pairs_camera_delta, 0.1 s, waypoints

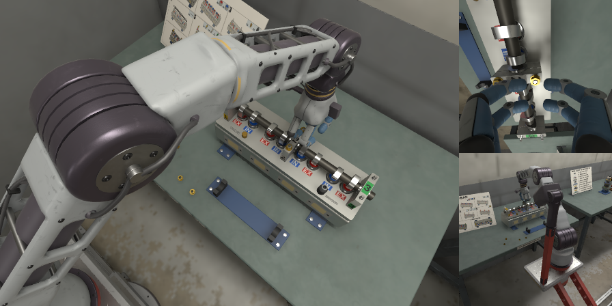R 203 -49 653, 13 52 84, 70 -65 29, 23, tips 19 -20 131, 18 20 131, -18 19 130, -18 -19 130. Base. Camera 1639, -1 -42 -91

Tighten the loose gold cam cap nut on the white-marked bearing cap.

position x=+6 y=-11 z=+5 rotation rx=-0.8 ry=-16.6 rz=-37.4 grip=+1 thumb thumb_x=+1 thumb_y=-1 thumb_z=+0 index index_x=+0 index_y=+0 index_z=+0 middle middle_x=+0 middle_y=-1 middle_z=+0 ring ring_x=+0 ring_y=+1 ring_z=+0 | base forward=+0 left=+0 turn_left=+0.0
